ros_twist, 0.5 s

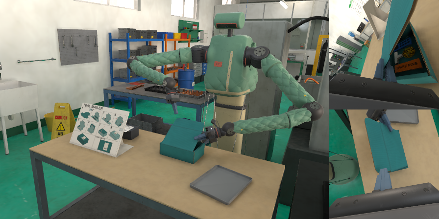R 595 -167 246, 23 41 -88, 97 -3 24, 0. L 687 29 131, 43 -83 -34, -54 7 -84, 6. Base. Camera 2021 572 745, -83 -48 -29, -51 86 2

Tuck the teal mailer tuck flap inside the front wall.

right_twist: {linear: {x: 0.021, y: 0.224, z: -0.011}, angular: {x: -0.09, y: -0.15, z: -0.01}}
right_gripper: {position: 0.000}
left_twist: {linear: {x: 0.002, y: 0.002, z: -0.001}, angular: {x: 0.00, y: 0.00, z: 0.00}}
left_gripper: {position: 0.000}
cmd_vel: {linear: {x: 0.000, y: 0.000}, angular: {z: -0.002}}
